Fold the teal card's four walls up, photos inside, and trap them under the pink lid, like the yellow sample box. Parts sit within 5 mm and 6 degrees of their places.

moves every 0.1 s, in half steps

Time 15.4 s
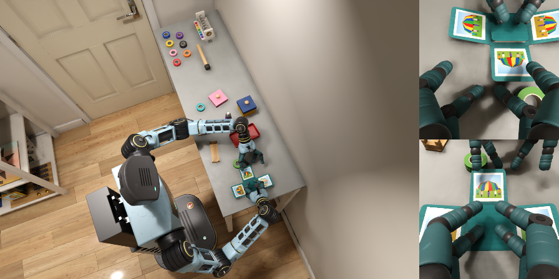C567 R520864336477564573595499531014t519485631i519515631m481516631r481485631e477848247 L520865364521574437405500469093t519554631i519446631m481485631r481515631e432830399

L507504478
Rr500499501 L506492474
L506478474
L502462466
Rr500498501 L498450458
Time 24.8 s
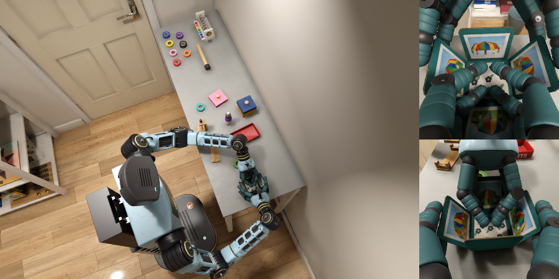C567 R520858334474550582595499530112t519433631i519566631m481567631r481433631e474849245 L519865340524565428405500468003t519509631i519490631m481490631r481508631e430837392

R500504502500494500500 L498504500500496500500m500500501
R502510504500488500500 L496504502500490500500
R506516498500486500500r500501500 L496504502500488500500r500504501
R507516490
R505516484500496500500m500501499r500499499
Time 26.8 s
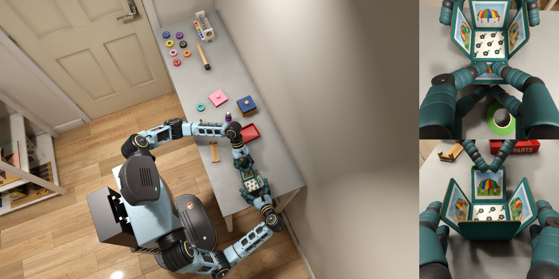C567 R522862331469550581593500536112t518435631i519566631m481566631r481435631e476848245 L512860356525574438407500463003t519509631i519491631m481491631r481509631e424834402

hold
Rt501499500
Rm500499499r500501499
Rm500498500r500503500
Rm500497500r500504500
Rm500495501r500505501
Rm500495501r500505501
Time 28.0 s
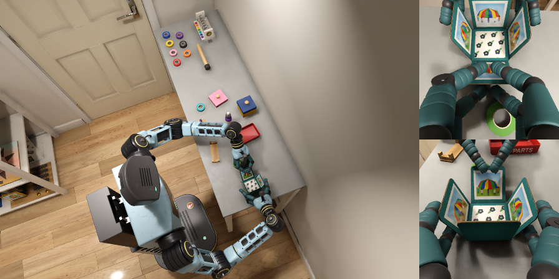C567 R522862331469550581593500536112t519434631i519565631m481556632r481446632e476848245 L512860356525574438407500463003t519509631i519491631m481491631r481509631e424834402

Rm500495500r500505500
Rm500495500r500505500
Rm500495499r500504499
Rm500496499
Rm500499499
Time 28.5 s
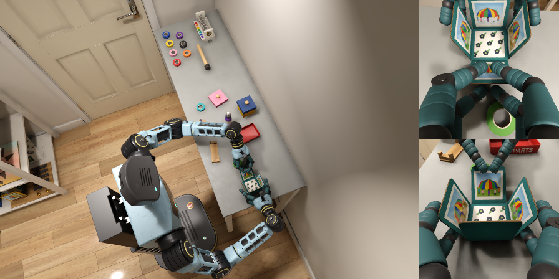C567 R522862331469550581593500536112t519434631i519565631m481549631r481452631e476848245 L512860356525574438407500463003t519509631i519491631m481491631r481509631e424834402

Rm500494500r500505500
Rm500491500r500507500
Rm500489500r500509500
Rm500489500r500509500
Rm500492500
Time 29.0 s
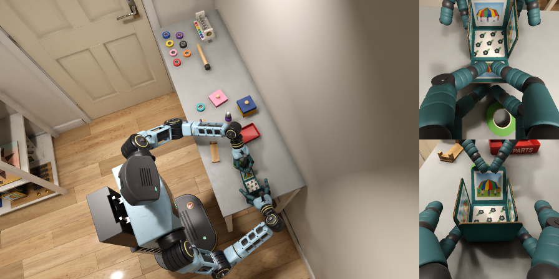C567 R522862331469550581593500536112t519434631i519565631m481541631r481458631e476848245 L512860356525574438407500463003t519509631i519491631m481491631r481509631e424834402

Rm500498500r500503500
Rm500504500r500498500
Rm500509500r500494500
hold
hold
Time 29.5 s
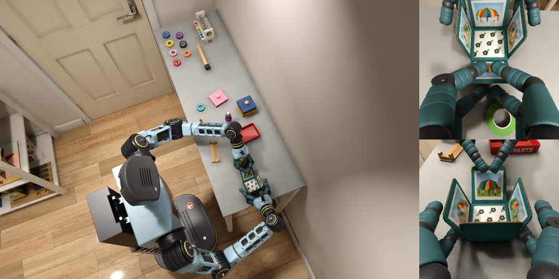C567 R522862331469550581593500536112t519434631i519565631m481547631r481454631e476848245 L512860356525574438407500463003t519509631i519491631m481491631r481509631e424834402

Rm500498500r500501500
Rm500495500
Rm500492500r500504500
Rm500491500r500505500
Rr500506501
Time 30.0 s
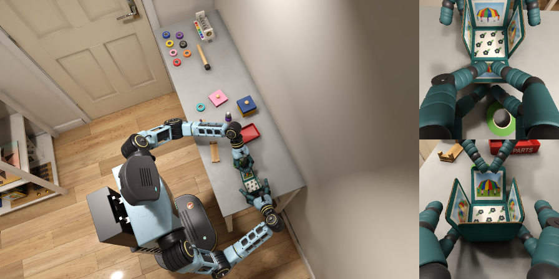C567 R522862331469550581593500536112t519434631i519565631m481543631r481455631e476848245 L512860356525574438407500463003t519509631i519491631m481491631r481509631e424834402

Rm500495501 L500496496
R498502500m500500501 L505486484
R498504500m500505501r500501501 L510478471500498500500
L514470459
L515470453
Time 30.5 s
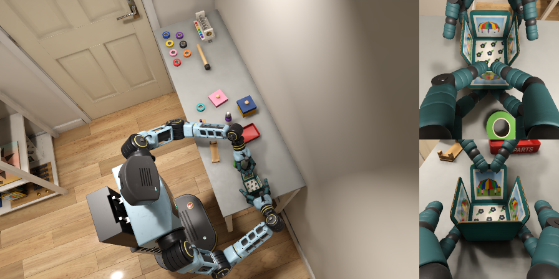C567 R522862331469550581593500536112t519434631i519565631m481545632r481456632e476848245 L514857353525574438407500463003t519509631i519491631m481491631r481509631e427833401

L515478453
Rm500499499r500498499 L516488457
Rm500498498r500497497 L512498463
Rm500499498r500496497 L510502471
Rm500498498r500498497 L505508480
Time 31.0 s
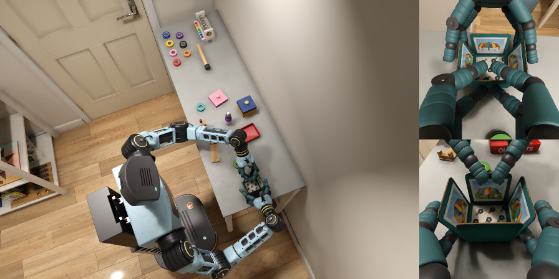C567 R522863331469550581593500536112t519434631i519565631m481546630r481452630e476848245 L517855344525574438407500462003t519509631i519491631m481491631r481509631e432832397

Rm500498499r500500499 L501510488
Rm500497501r500502501 L500510494
Rm500497502r500505503
Rm500495503r500506503
Rm500495503r500506503
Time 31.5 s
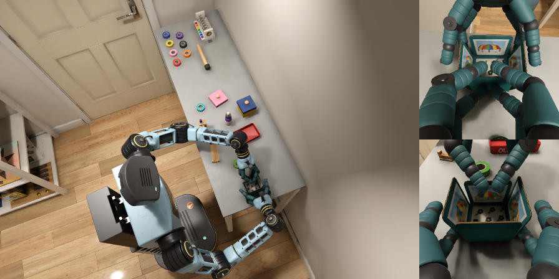C567 R522862331469550581593500536112t519434631i519565631m481544632r481454631e476848245 L518856343525574438407500462003t519509631i519491631m481491631r481509631e432833396

Rm500496503r500506503
Rm500499501r500506502
Rm500502499
Rm500504497r500502498
Rm500495499r500506499
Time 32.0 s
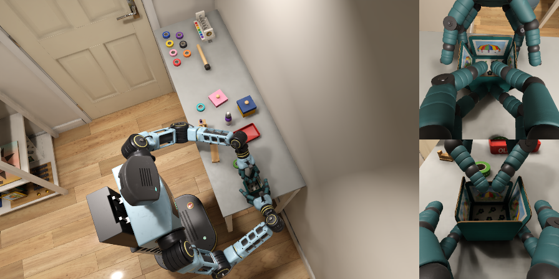C567 R522862331469550581593500536112t519434631i519565631m481546632r481457632e476848245 L518856343525574438407500462003t519509631i519491631m481491631r481509631e432833396

R498500500m500491499r500506499
hold
hold
Rm500495500r500505500
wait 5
L493468512t500507500i500493500m500493500r500507500
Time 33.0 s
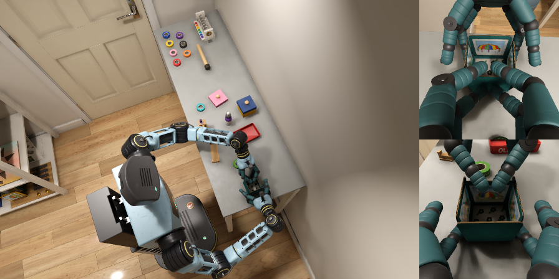C567 R522863331469550581593500536112t519434631i519565631m481543631r481459632e476848245 L518856343525574438407500462003t519509631i519491631m481491631r481509631e432833396

L488436529500496500500t500519500i500482500m500481500r500519500e499486518
L479416553500490498500e486484533
L472418576498482498500i500488500e470486542
L466434600498480498500m500495500e453488553
L461452619496478498500t500501500e439490556
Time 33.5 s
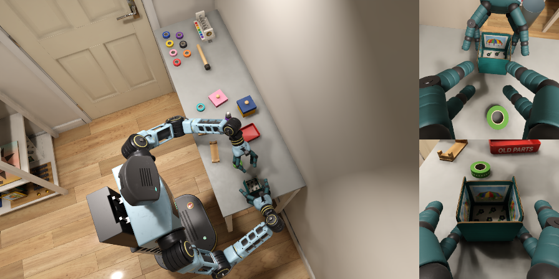C567 R522863331469550581593500536112t519434631i519565631m481543631r481459632e476848245 L514842357532574440411501453039t519528631i519473631m481473631r481528631e428830403

L458466631498478498500e431490556
L458472637498478498500e429488552
L456474637498478498500e431484548
L456474637498478498500e432482542
L456474637498478498500
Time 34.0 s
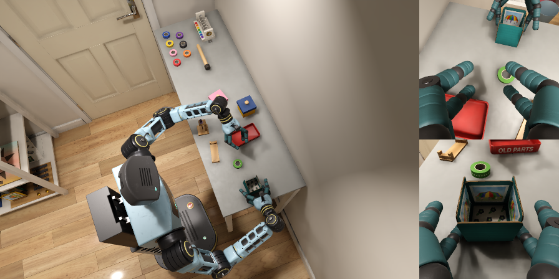C567 R522862332469550581593500536112t519434631i519565631m481543631r481459632e476848245 L505836385543572445420501440040t519528631i519473631m481473631r481528631e413827414

L456474637498478498500
L458474637498478496500
L458474637498478496500
L458474637498478498500
L458472637498478498500
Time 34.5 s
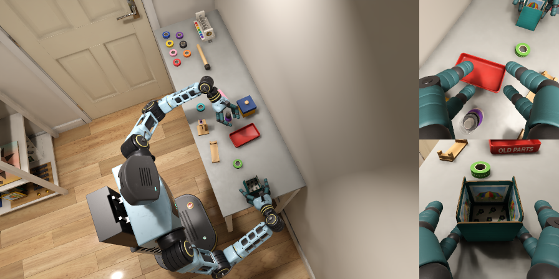C567 R522863332469550581593500536112t519434631i519565631m481543631r481459632e476848245 L497830413552569451430502428040t519528631i519473631m481473631r481528631e400822420

L458472635498478498500e473474518
L458472635498478498500e481474515
L458474635498478498500e489474513
L458474635500478498500
L458478635500476498500
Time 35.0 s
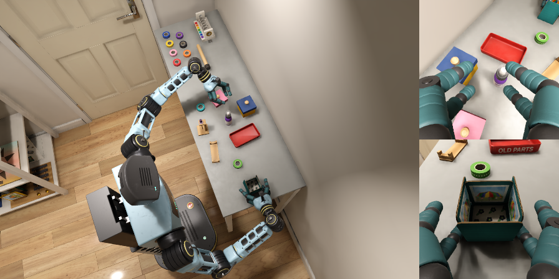C567 R522862332469550581593500536112t519434631i519565631m481543631r481459632e476848245 L488825442561568458442501418040t519528631i519473631m481473631r481528631e396816424

L458486631500476498500
L463520618498474496500
L468558600498472496500
L478598565498472498500
L488622533500476498500
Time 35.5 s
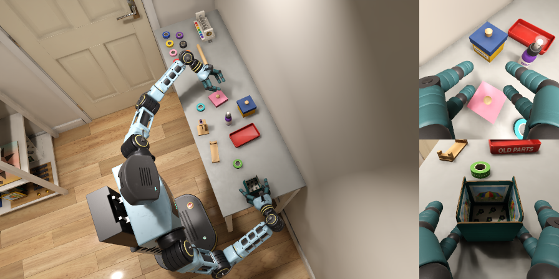C567 R522863332469550581593500536112t519434631i519565631m481543631r481459632e476848245 L482831463568565467456500410040t519528631i519472631m481472631r481528631e395813425

L495622510500480498500
L496604500500484498500
L496568498
L498534496500494500500
hold
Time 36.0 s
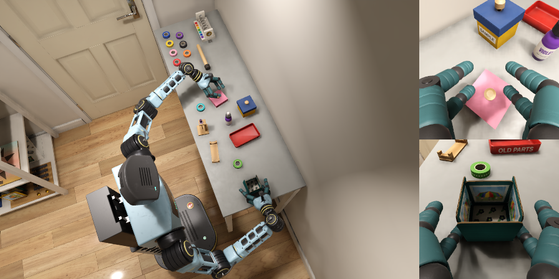C567 R522862332469550581593500536112t519434631i519565631m481543631r481459632e476848245 L481850464572564474466500406040t519528631i519472631m481472631r481528631e390820421

hold
hold
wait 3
L500498494
hold
hold
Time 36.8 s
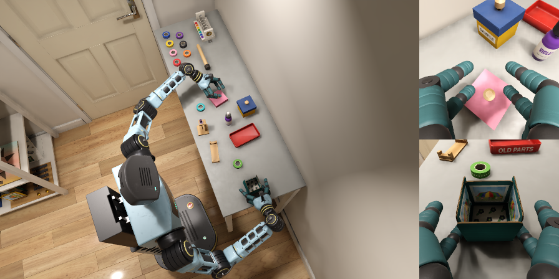C567 R522863332469550581593500536112t519434631i519565631m481543631r481459632e476848245 L481851464572564474466500406040t519528631i519472631m481472631r481528631e390821421

hold
hold
L498522498t500495500i500506500m500505500r500495500e510512493
L496544498e511520489
L496552498t500495500i500506500r500495500
L498542498t500495500i500506500m500505500r500495500
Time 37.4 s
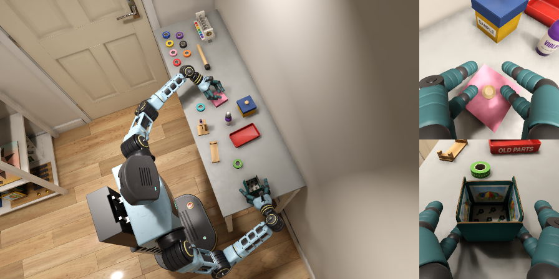C567 R522863332469550581593500536112t519434631i519565631m481543631r481459632e476848245 L481857464572564474466500406029t519523631i519478631m481477631r481523631e391823420

Lt500495500i500506500m500505500r500495500
Lt500495500i500506500r500495500
Lt500495500i500506500m500505500r500495500
Lt500495500i500506500m500504500r500495500
Lt500495500i500506500m500504500r500495500
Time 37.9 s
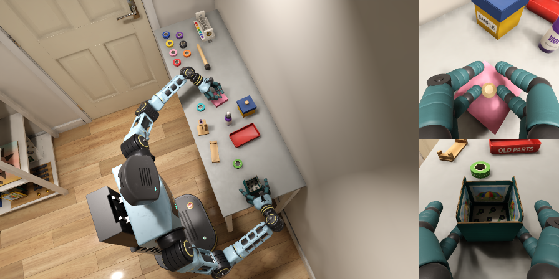C567 R522863332469550581593500536112t519434631i519565631m481543631r481459632e476848245 L481859464572564474466500406012t519515631i519487631m481482631r481517631e392824420

Lt500495500i500506500m500499500r500500499
Lt500495500i500506500r500501500
Lt500495500i500506500
Lt500495500
Lt500495500m500501500
Lt500496498i500506497m500507498r500493498
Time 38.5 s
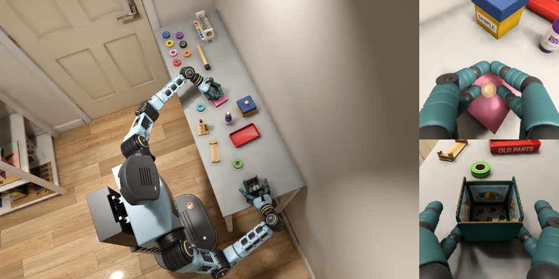C567 R522863332469550581593500536112t519434631i519565631m481543631r481459632e476848245 L481859464572564474466500406000t519507632i519494632m481482631r481518631e392824420

Lt500497499i500502499m500505500r500494500
L498480498i500503499m500501500r500499500
L498446498t500495498i500507497m500505498r500495498
L500408498500502500500m500505498
L498380498500504500500
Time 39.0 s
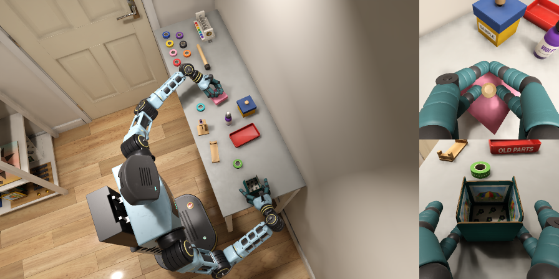C567 R522862332469550581593500536112t519434631i519565631m481543631r481459632e476848245 L481850464572564474466500406000t519506631i519494632m481483631r481517631e391822421

L498366496
L498360496500506500500t500497498i500506497
L501360488500506500500
L506364474500506500500
L515386447500506500500t500497499e515476509
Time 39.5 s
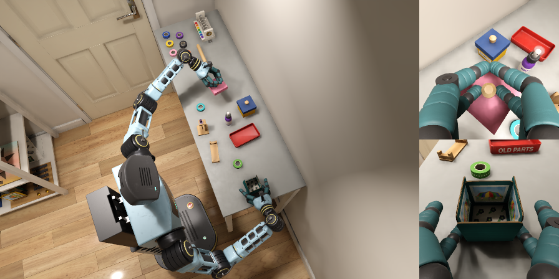C567 R522863332469550581593500536112t519434631i519565631m481543631r481459632e476848245 L482822462571565472463500407000t519507631i519494631m481483631r481516631e392812425

L523420415500508500500i500505498e502498500
L531460388e492516494
L537492374500506498500e485528489
L538514366500506498500
L538524364498506498500
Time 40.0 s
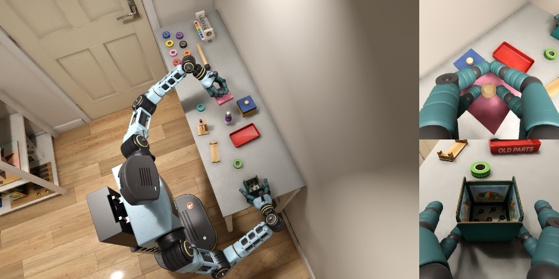C567 R522862332469550581593500536112t519434631i519565631m481543631r481459632e476848245 L489817440569565469459501409000t519507631i519494631m481483631r481516631e390814424

L538526364498506498500t500497499
L538528364498508498500i500504498
L538528364
L538528364498506498500e527534482
L538528364498506500500t500498499e535536480
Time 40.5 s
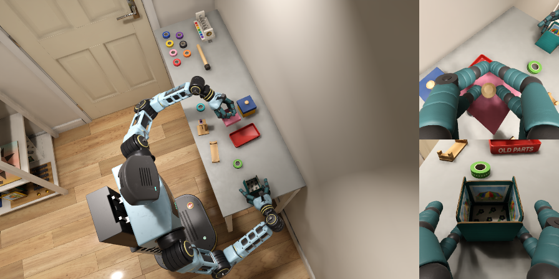C567 R522862332469550581593500536112t519434631i519565631m481543631r481459632e476848245 L498822412568565467456500410000t519507631i519494631m481483631r481516631e391820422

L540528365498506500500
L540528365500506498500
L538526366500506498500
L538528366500506498500
L538526366500506498500
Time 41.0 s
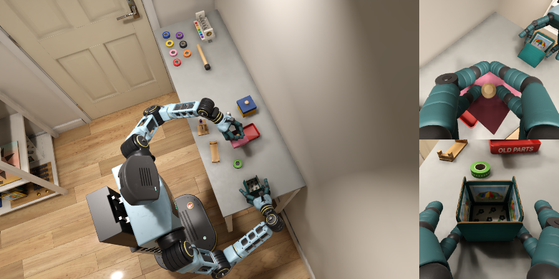C567 R522863332469550581593500536112t519434631i519565631m481543631r481459632e476848245 L506828385567565464452501412000t519507631i519494631m481483631r481516631e401826417

L538528366500506498500e570536458
L538526366500506500500e571536452
L538526366500506500500e573534446
L540526365498506500500e573530442
L540528365498506498500i500504498e570526438
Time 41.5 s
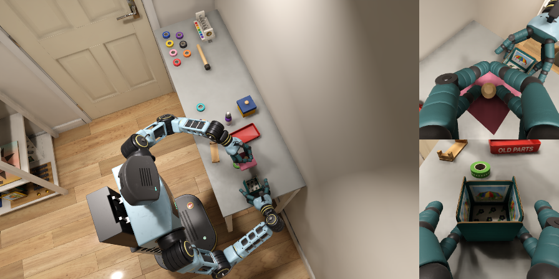C567 R522863332469550581593500536112t519434631i519565631m481543631r481459632e476848245 L515834358566565461449500414000t519507631i519494631m481483631r481516631e415833408

L538528366500506498500e568522432
L535526376e562518434
L530522390500504498500e552512439
L521516421e539508454
L511510453500502500500t500498499
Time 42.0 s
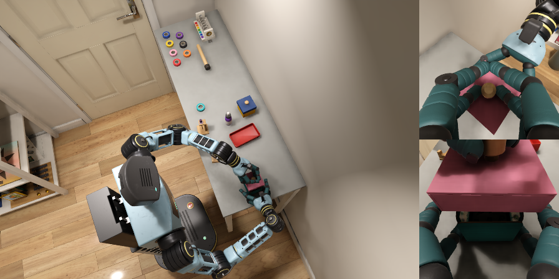C567 R522863331469550581593500536112t519434631i519565631m481543631r481459632e476848245 L522838337565564460447501415000t519507631i519494631m481483631r481516631e427836396

hold
hold
Li500503498
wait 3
L496500502t500499499
L496500504
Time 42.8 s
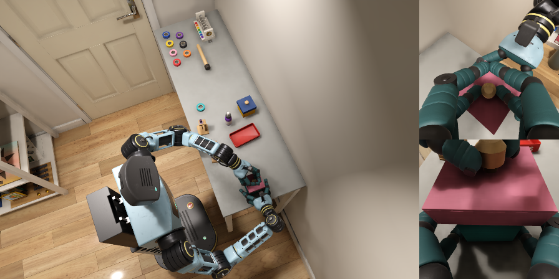C567 R522863331469550581593500536112t519434631i519565631m481543631r481459632e476848245 L522839335565565459446501416000t519507631i519494630m481483631r481516631e429837394

hold
Lt500498499
hold
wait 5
L498506498502496500500
L498514496504492500500
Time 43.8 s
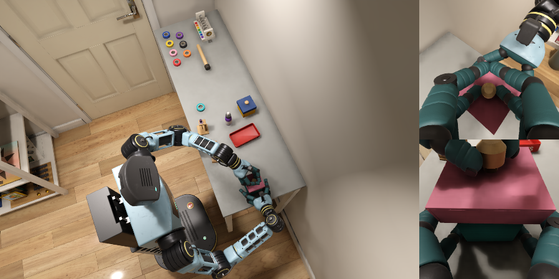C567 R522863331469550581593500536112t519434631i519565631m481543631r481459632e476848245 L522840335565565460447501415000t519507630i519494630m481483631r481516631e428837394

L498522496
L498526498
L498524500
L498522502
L496518502
